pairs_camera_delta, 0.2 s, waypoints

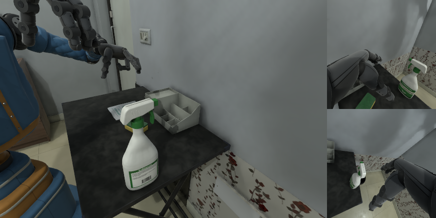R -175 -116 263, 0 88 48, 98 10 -18, 96, tips 17 -13 122, 29 106 123, 6 107 125, -18 107 121. L -151 -132 563, 24 93 -27, -97 22 -10, 96, tips 17 13 122, 29 -106 123, 6 -107 125, -13 -40 67. Camera 1178, 0 -88 -48

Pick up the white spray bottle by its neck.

R: position x=+0 y=+0 z=+0 | L: position x=+4 y=+19 z=-11 rotation rx=-8.1 ry=-2.2 rz=-3.3 thumb thumb_x=+0 thumb_y=+0 thumb_z=+0 ring ring_x=+0 ring_y=+0 ring_z=+0
